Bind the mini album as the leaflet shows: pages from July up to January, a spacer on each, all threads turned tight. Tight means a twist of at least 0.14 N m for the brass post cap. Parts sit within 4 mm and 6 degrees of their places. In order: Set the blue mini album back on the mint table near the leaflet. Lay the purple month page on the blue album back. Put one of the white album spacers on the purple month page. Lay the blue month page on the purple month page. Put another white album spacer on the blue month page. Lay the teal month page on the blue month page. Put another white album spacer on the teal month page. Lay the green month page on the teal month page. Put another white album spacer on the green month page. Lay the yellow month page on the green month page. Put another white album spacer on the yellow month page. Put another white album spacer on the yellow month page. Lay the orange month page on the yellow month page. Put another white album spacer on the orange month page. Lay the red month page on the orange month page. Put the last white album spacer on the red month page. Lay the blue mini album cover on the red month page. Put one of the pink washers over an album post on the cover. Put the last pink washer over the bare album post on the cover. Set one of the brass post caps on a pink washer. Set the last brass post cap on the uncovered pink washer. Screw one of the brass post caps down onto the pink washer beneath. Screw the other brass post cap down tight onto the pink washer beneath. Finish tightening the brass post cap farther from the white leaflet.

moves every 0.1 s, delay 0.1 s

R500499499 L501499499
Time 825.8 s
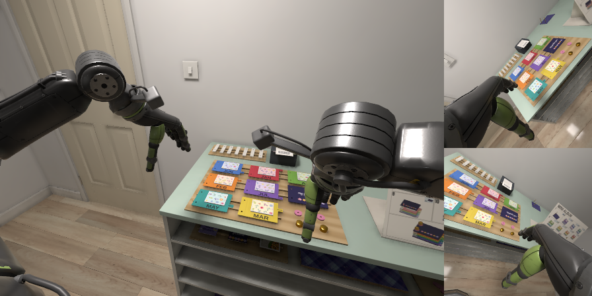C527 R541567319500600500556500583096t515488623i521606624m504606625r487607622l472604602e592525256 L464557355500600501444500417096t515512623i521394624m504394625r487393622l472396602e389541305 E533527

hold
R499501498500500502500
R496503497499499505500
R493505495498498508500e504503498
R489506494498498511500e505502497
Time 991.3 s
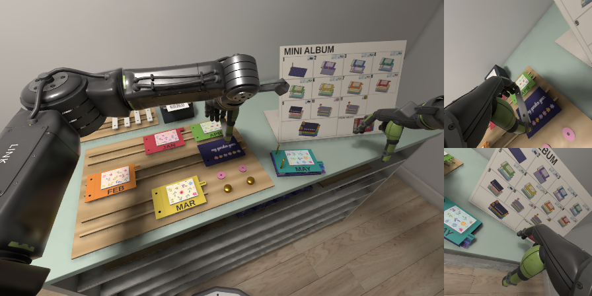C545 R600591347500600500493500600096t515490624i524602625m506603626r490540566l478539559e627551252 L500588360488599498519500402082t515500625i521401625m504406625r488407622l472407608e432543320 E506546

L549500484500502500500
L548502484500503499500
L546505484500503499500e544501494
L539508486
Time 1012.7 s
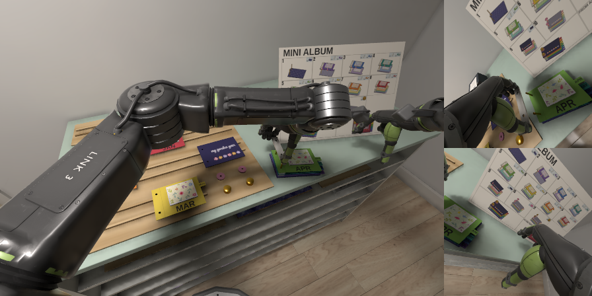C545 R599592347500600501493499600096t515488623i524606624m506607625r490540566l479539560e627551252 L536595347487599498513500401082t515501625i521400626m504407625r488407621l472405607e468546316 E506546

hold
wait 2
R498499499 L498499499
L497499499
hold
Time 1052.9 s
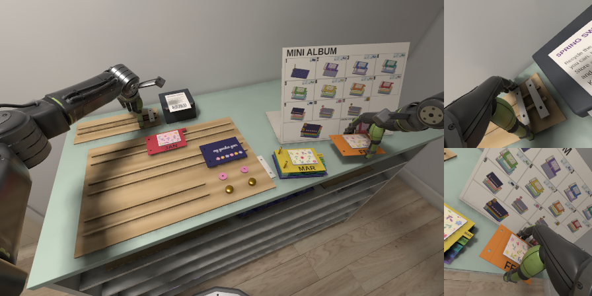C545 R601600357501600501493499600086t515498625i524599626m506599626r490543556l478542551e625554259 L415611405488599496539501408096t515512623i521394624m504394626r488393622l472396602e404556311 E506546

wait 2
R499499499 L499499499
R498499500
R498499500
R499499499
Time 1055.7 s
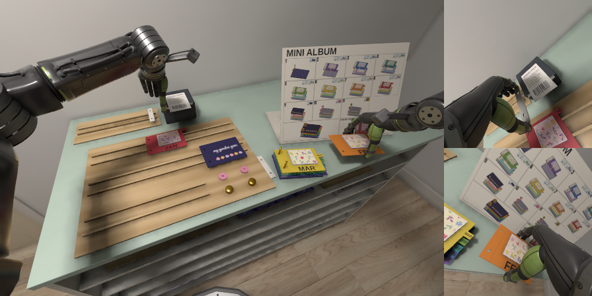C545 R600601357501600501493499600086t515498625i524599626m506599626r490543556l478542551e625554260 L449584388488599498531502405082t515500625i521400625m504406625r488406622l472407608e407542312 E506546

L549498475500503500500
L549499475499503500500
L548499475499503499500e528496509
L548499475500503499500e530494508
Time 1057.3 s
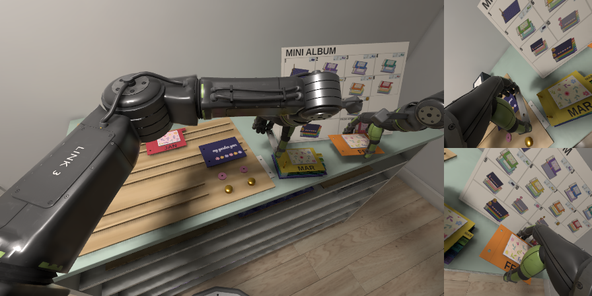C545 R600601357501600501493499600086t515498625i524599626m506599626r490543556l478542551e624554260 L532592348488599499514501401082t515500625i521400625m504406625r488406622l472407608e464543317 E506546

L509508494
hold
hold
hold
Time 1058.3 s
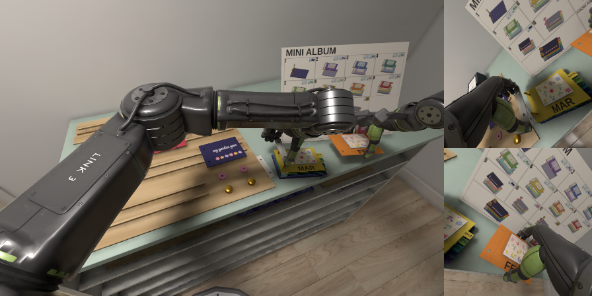C545 R600601357501600501493499600086t515498625i523599626m506599626r490543556l478542551e624554260 L537596346488599499513501401082t515500625i521400625m504406625r488406622l472407608e469546316 E506546

L502501500502501500500t501489501i499514502
L505503500503502501500
L505505499
L503505499
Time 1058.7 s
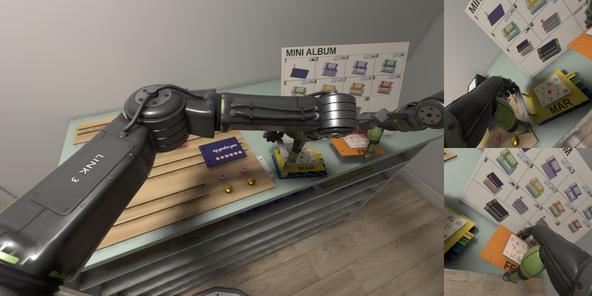C545 R600601357501600501493499600086t516498625i523599626m507599626r490543556l478542551e624554260 L539597346487599502511503401082t515500625i521401625m504406625r488406622l472407608e470546315 E506546

L500505500
L499505499
L499505499
L499505499
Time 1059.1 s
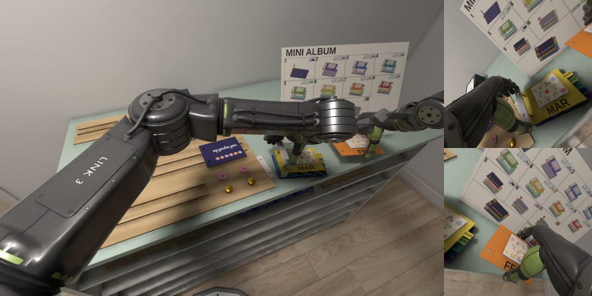C545 R600601357501600501493499600086t516498625i523599626m507599626r490543556l478542551e624554260 L540600346487599502511503401082t515501625i521401625m504406625r488406622l472407608e471548315 E506546

L499503499
hold
hold
L499503499
L499507499
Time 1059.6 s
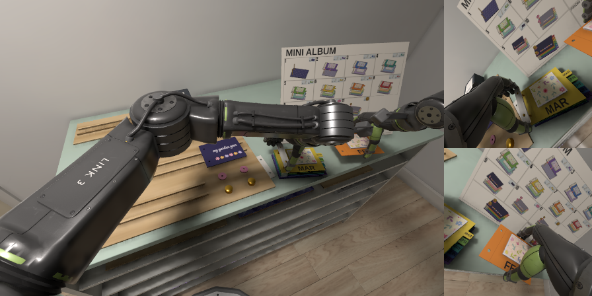C545 R600601357501600501493499600086t516498625i523599626m507599626r490543556l478542551e624554260 L540601346487599502511503401082t515501625i521401625m504406625r488406622l472407608e471549315 E506546

Rt499510501i500496501m499494500 L499509499
L499509499
L499505499
hold
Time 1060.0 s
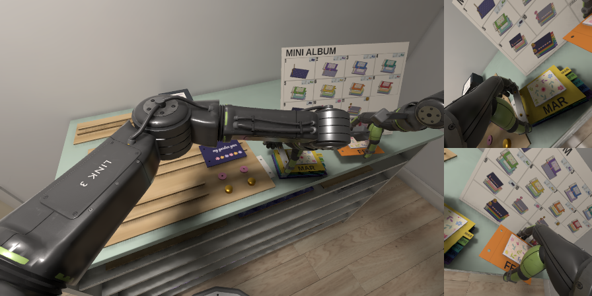C545 R600601357501600501493499600086t515498625i523599626m506599626r490543556l478542551e624554260 L540604346487599502511503401082t515500625i520401625m504406625r488406622l472407608e471551315 E506546

hold
Lt500491501i500509502l500499500
Lt500497500i500503501
Lt500501500i500499500m500499500r500499500
Lt500503500i500498500m500496500r500496500l500498499
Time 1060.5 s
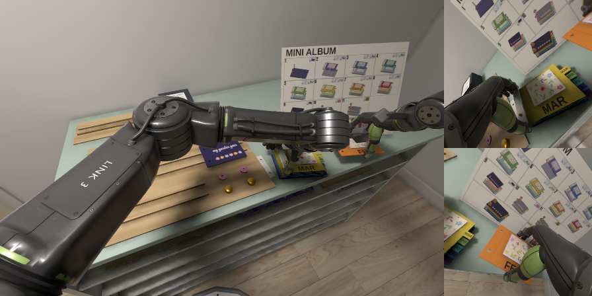C545 R600601357501600501493499600086t515498625i523599626m506599626r490543556l478542551e624554260 L540605346487599502511503401083t515501625i521400625m504406625r488406622l472406607e471551315 E506546

Lt500505500i500496499m500494500r500494500l500496498
Lt500510498i500495499m500489500r500489500l500489495
Li500495499r500491500
Lt500506499i500498500l500494497
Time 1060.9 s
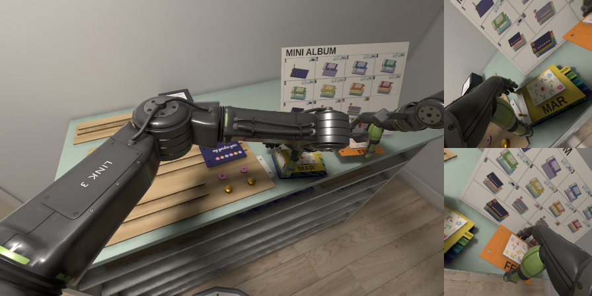C545 R600601357501600501493499600086t515498625i523599626m506599626r490543556l478542551e624554260 L540605346487599502511503401096t515509624i521395624m504397626r488397622l472399604e471551315 E506546

Lr500498499
hold
hold
Lr500499500
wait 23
Rt498510501i501496501
hold
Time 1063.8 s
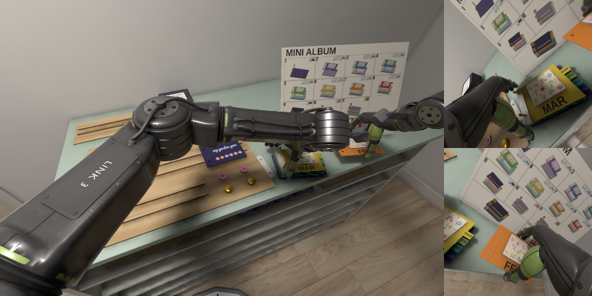C545 R600601357501600501493499600086t515498625i523599626m506599626r490543556l478542551e624554260 L540605346487599502511503401096t515513623i521394624m504394626r488393621l472396602e471551315 E506546

hold
hold
Rt501509501i499496501
hold
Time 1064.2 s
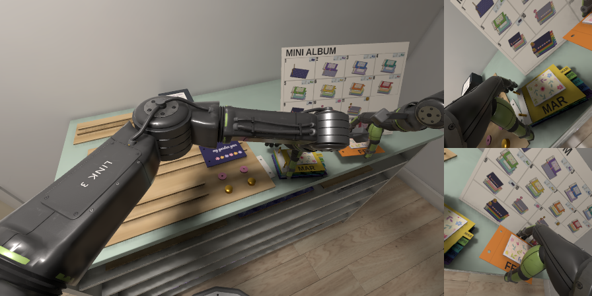C545 R600601357501600501493499600086t513498625i524599626m506599625r490543556l478542551e624554260 L540605346487599502511503401096t515513623i521394624m504394626r488393621l472396602e471551315 E506546

L499493499
Rt501511501i500495501m500493500 L498485499
L497476499
L495468499
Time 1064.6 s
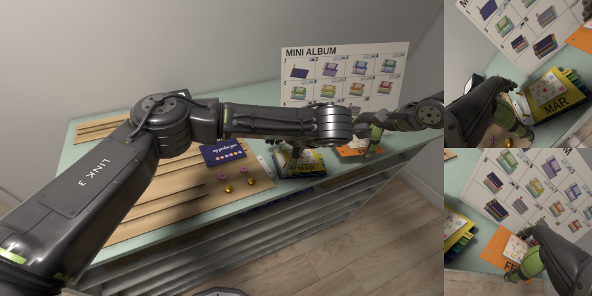C545 R600601357501600501493499600086t514498625i524599626m506599625r490543556l478542551e624554260 L539601346487599502511503401096t515513623i521394624m504394626r488393621l472396602e471550315 E506546

L483466499500499500500
R499499499 L469468498500497500500e475480507
L457478497500497500500e463477508
L450489496500497500500e458474506
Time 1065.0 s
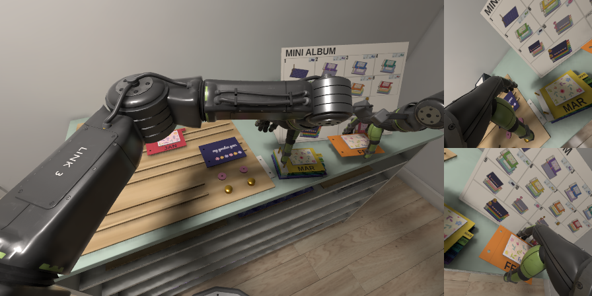C545 R600601357501600501493499600086t514498625i524599626m506598625r490543556l478542551e624554260 L530588346487599502514504401096t515513623i521394624m504394626r488393621l472396602e464543317 E506546

L446497496500497500500e454481504
L446498497500497500500e453492503
L446499498500497501500e454495500
L447499500500497501500e454485494
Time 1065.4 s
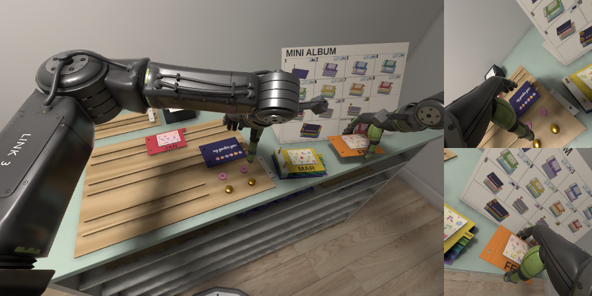C545 R600601357501600501493499600086t514498625i524599626m506598625r490543556l478542551e624554260 L508587345487599502518504402096t515513623i521394624m504394626r488393621l472396602e443535319 E506546

L447500504500497500500e454487491
R499498499 L448499508499496500500
Rt502511501i499496501 L449499514499496500500
L451499519500497500500
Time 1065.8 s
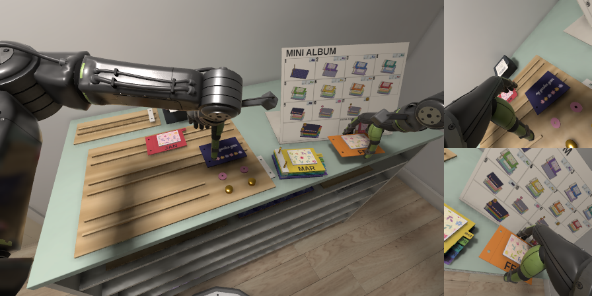C545 R600601357501600501493499600086t514498625i524599626m506598625r490543556l478542551e624554260 L485587347487599500523503403096t515513623i521394624m504394626r488393621l472396602e422531316 E506546

L453499524500497501500e465503487
L457499529500497500500e473502488
L460499534501497500500e477507490
Rt499511501i500495501 L463499537501497500500e483510493
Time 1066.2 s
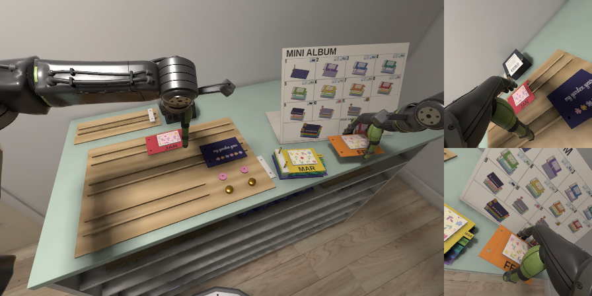C545 R600601357501600501493499600086t516498625i523599626m506598625r490543556l478542551e624554260 L465587359487599499528503404096t515513623i521394624m504394626r488393621l472396602e406533310 E506546

L465499539500497500500
L466499540500497500500
L467500540501497500500
L468500540501497500500
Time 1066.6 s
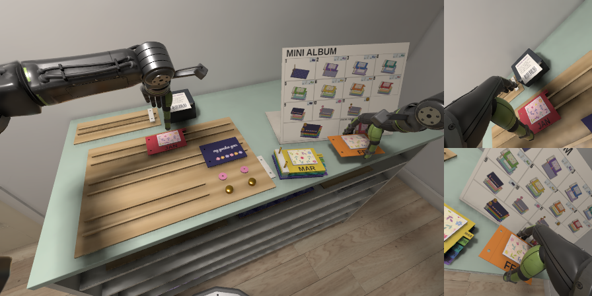C545 R600601357501600501493499600086t516498625i523599626m506598625r490543556l478542551e625554260 L450587377487599498532503405096t515513623i521394624m504394626r488393621l472396602e401537308 E506546

R499493499 L467502540501497500500
R498486499 L468505539501497500500
R491482497 L470512538501496499500
R481483494 L473520534501497499500e515512510
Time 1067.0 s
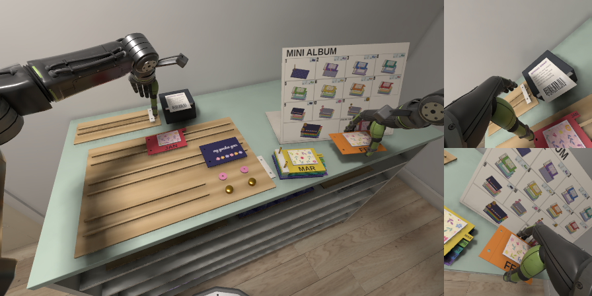C545 R600598357501600501493499600086t516498625i523599626m506598625r490543556l478542551e625553260 L435589394487599498536503407096t515513623i521394624m504394626r488393621l472396602e403540310 E506546

R469488492 L478525528501498500500e515512508
R459494489 L483525521501498500500
R456498487t498511501m501493500 L489521514501498500500
R455498487500501500500 L493516509501498500500
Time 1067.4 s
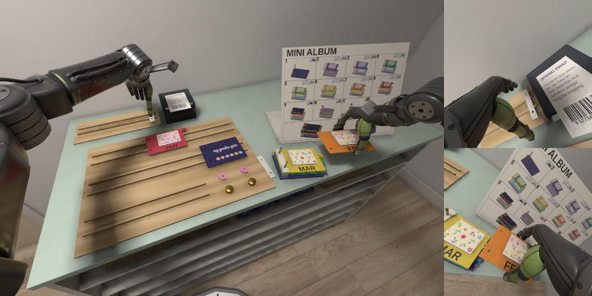C545 R585594353501600501493499600086t516498625i523599626m506598625r490543556l478542551e624552261 L426599406487599497540502408096t515513623i521394624m504394626r488393621l472396602e409545313 E506546

R459499489 L496509505
R466499491
R475499492
R481499493t501511501
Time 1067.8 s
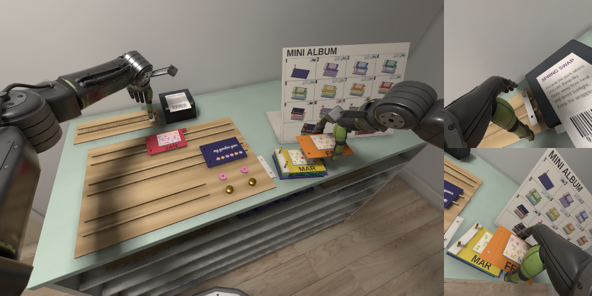C545 R569594349501600501494499600086t514498625i523599626m507599625r490543556l478542551e622552267 L425603408487599498541503409096t515513623i521394624m504394626r488393621l472396602e412548314 E506546

R489499496
hold
hold
hold
hold
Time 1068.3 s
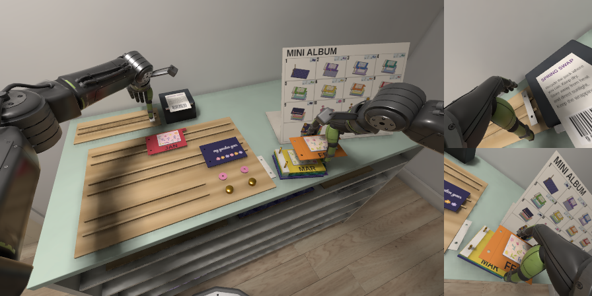C545 R565594348501600501494499600086t514498625i523599626m507598625r490543556l478542551e620553269 L425602408487599498541503409096t515513623i521394624m504394626r488393621l472396602e412548314 E506546

hold
R501499499 L501499498
Rt502511502i500496501m499493501
hold
hold
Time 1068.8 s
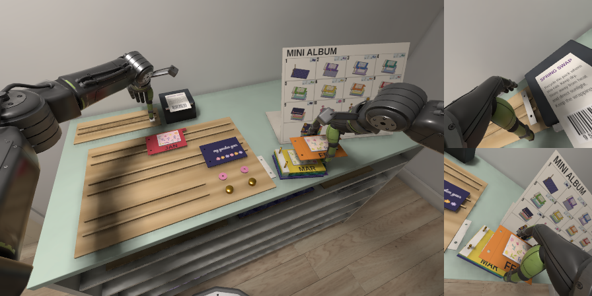C545 R566594348501600501494499600086t515498625i524599626m506598626r490543556l478542551e620553269 L425603408487599498541503409096t515513623i521394624m504394626r488393621l472396602e412548314 E506546

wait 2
Rt499511501m500493500
hold
R499499499
R495500499
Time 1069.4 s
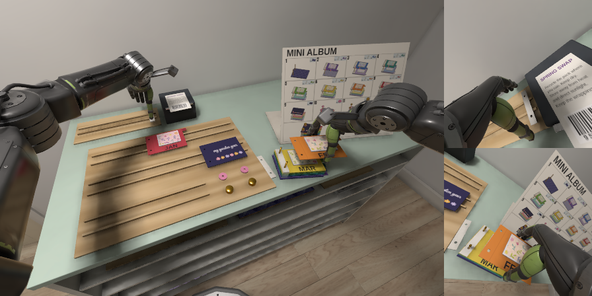C545 R566594348501600501494499600086t516498625i524599626m506598626r490543556l478542551e620553269 L425603408487599498541503409096t515513623i521394624m504394626r488393621l472396602e412548314 E506546

R489502498501500501500
R483504497501499502500e496499507
R480505497500498502500
R484506498500498502500
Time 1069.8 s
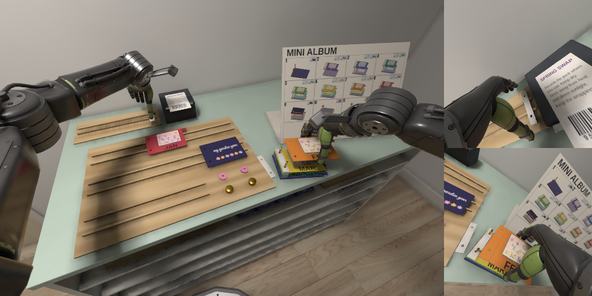C545 R560595347499600501493499600086t516498625i524599626m506598626r490543556l478542551e620552270 L425602408487599498541503409096t515513623i521394624m504394626r488393621l472396602e412548314 E506546

R492508499
R497508499
R499507498
R500505499
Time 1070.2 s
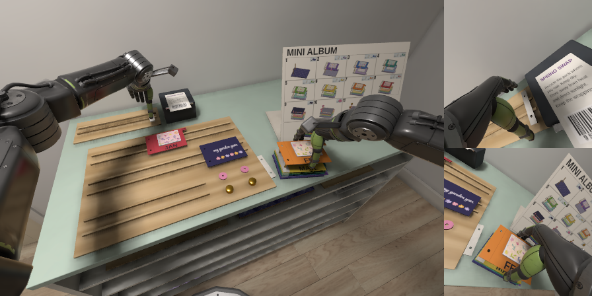C545 R557599347498600501492499600086t516498625i524599626m506598626r490543556l478542551e618554272 L425602408487599498541503409096t515513623i521394624m504394626r488393621l472396602e412548314 E506546

R500505499
hold
hold
R500499499
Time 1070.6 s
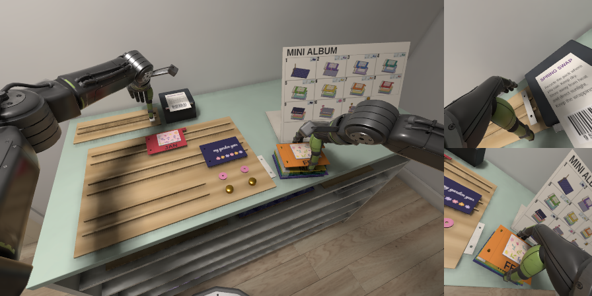C545 R557601347498600501492499600086t515498625i524599626m506598626r490543556l478542551e618555272 L425602408487599498541503409096t515513623i521394624m504394626r488393621l472396602e412548314 E506546

Rt498511501
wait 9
R500504499 L499504500499500500500
R500508499 L499509501
R500509499 L500513500499501499500
